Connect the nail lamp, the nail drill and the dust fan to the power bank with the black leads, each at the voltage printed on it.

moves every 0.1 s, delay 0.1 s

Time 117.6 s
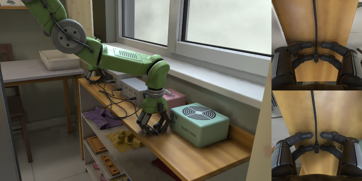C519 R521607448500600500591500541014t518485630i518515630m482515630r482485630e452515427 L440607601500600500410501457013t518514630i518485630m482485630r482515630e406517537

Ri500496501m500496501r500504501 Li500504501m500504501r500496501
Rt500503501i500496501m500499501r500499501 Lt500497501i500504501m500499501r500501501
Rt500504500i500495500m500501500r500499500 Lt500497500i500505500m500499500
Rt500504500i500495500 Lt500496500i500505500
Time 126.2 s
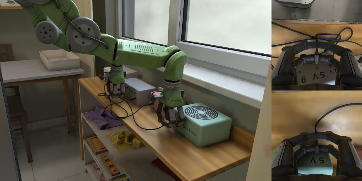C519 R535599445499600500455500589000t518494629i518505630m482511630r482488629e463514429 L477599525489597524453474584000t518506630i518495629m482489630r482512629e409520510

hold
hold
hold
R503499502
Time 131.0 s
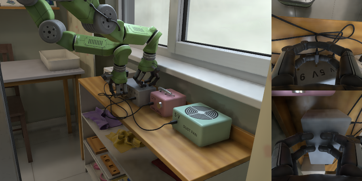C519 R515586525492598518413502450013t518486626i518515625m482511627r482489627e471504459 L479599527489597523451474583000t518506630i518495629m482489630r482512629e413519510

Ri500502504 L509500505
Rm500502501r500498501 L509499505
Rt500497504 L509497506r500477484
Ri500503505r500498501 L511496507
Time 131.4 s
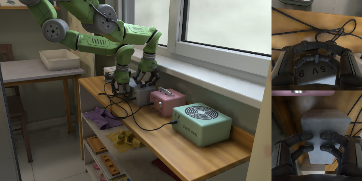C519 R515586525492598518413502450013t518486626i518515626m482515630r482485630e471504459 L483599528488597523450474583000t518506630i518495629m482489630r482512629e416518511

Rm500501501 L512496507
Ri500504505 L510498506t500485489r500477484
Rm500501500 L509499505
hold
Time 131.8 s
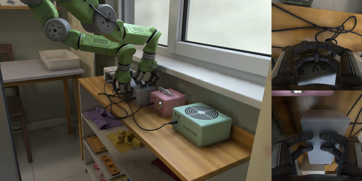C519 R515586525492598518413502450012t518485627i518514626m482516630r482483630e471504459 L484599530488597523451474583000t518506630i518495629m482489630r482512630e418517511

L508499503
hold
hold
Rt500497504 L503499501
L499500500t500486489
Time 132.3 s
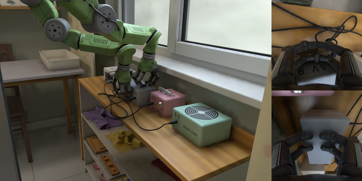C519 R515586525492598518413502450012t518485627i518513626m482517630r482483631e471504459 L484599530488597523451474583000t518506630i518495629m482489630r482512630e418517511

L499500499t500491492i500515489m500518488r500483489
L499500499t500502498i500500497m500505496r500495496
Lt500510501i500489501m500496500r500504500
L499500500t500511502i500487502m500494501r500505501
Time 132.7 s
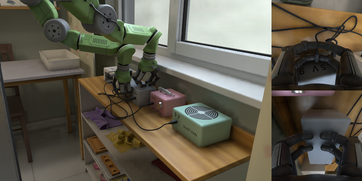C519 R515586525491598518413502450012t518486626i518515626m482517630r482483631e471504459 L484599529489597524451474583000t518507629i518496629m482489630r482512630e417518511

Lt500510502i500487503m500494502r500505502
Lt500503500i500494501m500496501r500503501
Li500499500m500499500r500501500
R496512495 L500499499t500500499i500499500m500499500r500501500
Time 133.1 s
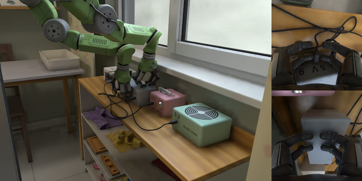C519 R515586525491598518413502450012t518486626i518514626m482517630r482483631e471504459 L484599529489597523450474583020t518518631i518482631m482483631r482517631e417518511

R496504495 L500493497t500501500
R496494493 L498484495t500502500i500498500m500498500r500502500
R495479487 L492475495t500507501i500493500m500492500r500508500
R494466480500503501500m500501500 L484468497t500502500i500498500m500497500r500503500
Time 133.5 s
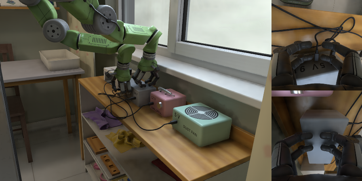C519 R515585524490598517413500450017t518483629i518516629m482517630r482483631e470505458 L483596529489597523450474583021t518518630i518481631m482482631r482518631e415518511

R491464469498510500500t500496502i500505502m500505502r500495502 L476462499499500499500t500506500i500494500m500493500r500507500
R489470460494517499500t500488504i500512504m500512504r500488504 L471460501498500499500t500509500i500490500m500490500r500510500
R487477455492523499500t500484504i500516504m500517504r500483504 L467461504494501498500t500513506i500485507m500485507r500515507
R488481454491527499500t500487503i500513503m500514503r500486503e478506475 L466464507491501497500t500511507i500487508m500488508r500512508
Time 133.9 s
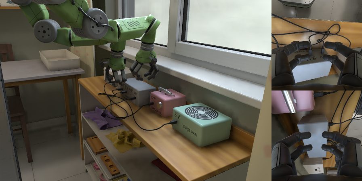C519 R512572513493598516408500461028t518478632i518522632m482522632r482479632e462508447 L475581528491597522450477583035t518526631i518475631m482474631r482526631e404518510

R489485454490528499500 L465467509488502496500
R490486456490527499500 L466470508487502495500
R491488464492521499500 L473476506490501496500
R494491474494515499500t500500499i500501500 L481483504493501498500
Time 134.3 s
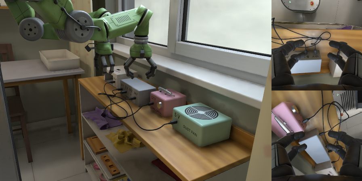C519 R507565495499600506400499497053t518465635i518535635m482535635r482465635e453509437 L462567531498600506451493587059t518537637i518462639m482462639r482538639e389516509

R497496486496508500500t500499500 L490491502
hold
R500500499 Lt500501501
hold
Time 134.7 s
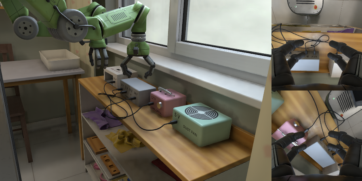C519 R505563488500600500401500511055t518464635i518535635m482535635r482465635e450508434 L457562532500600500452500588059t518537638i518461639m482462639r482538639e386515508

Lt500501501
hold
hold
hold
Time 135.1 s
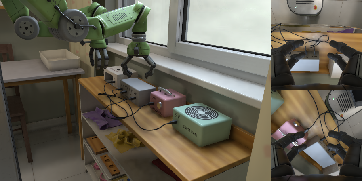C519 R506563488500600500401500511055t518464635i518535635m482535635r482465635e450508434 L457563532499600500452500588060t518538639i518461639m482462639r482538639e386515508

hold
hold
L499500500
hold
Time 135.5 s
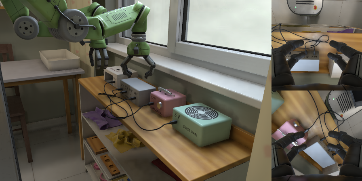C519 R506563488500600500401500511055t518464635i518535635m482535635r482465635e450508434 L457563532499600500452500588060t518538639i518461639m482462639r482538639e386515508

hold
hold
hold
hold
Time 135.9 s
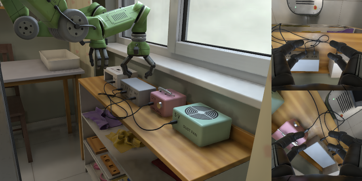C519 R506563488500600500401500511055t518464635i518535635m482535635r482465635e450508434 L457563532499600500452500588060t518538639i518461639m482462639r482538639e386515508

hold
hold
hold
hold
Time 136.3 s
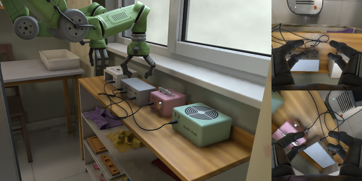C519 R506563488500600500401500511055t518464635i518535635m482535635r482465635e450508434 L457563532499600500452500588060t518538639i518461639m482462639r482538639e386515508

done
